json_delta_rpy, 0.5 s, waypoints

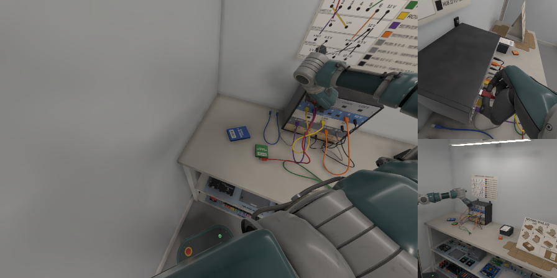R 394 -616 215, 30 -28 -91, -71 -70 -2, 3, tips 18 33 108, 18 56 108, 7 45 63, -10 43 55, -22 42 51. Base. Camera 118 -32 633, 54 -21 -82, -37 -93 0

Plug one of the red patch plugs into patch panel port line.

{"arm": {"position": {"x": 0.4, "y": -2.1, "z": 0.2}, "rotation": {"roll": 0.0, "pitch": 0.0, "yaw": 0.4}, "grip": 0.00, "thumb": {"thumb_x": 3.4, "thumb_y": 23.4, "thumb_z": -15.0}, "index": {"index_x": 5.0, "index_y": -20.4, "index_z": -15.9}, "middle": {"middle_x": 0.0, "middle_y": 0.0, "middle_z": 0.1}, "ring": {"ring_x": -0.1, "ring_y": 0.1, "ring_z": -0.3}, "little": {"little_x": 0.3, "little_y": 0.0, "little_z": 0.1}}}
